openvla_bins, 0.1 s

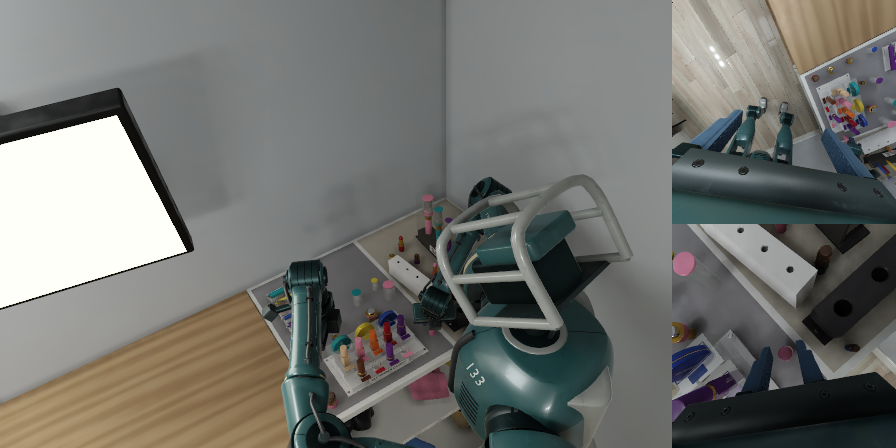R 275 278 1535, 12 41 90, 99 -9 -9, 33. L -25 258 1086, 13 78 62, 18 -63 75, 110. Base. Camera 1253, -13 -78 -62

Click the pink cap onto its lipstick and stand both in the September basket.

128 132 131 128 128 128 70 128 128 128 128 128 128 255 128 128 128
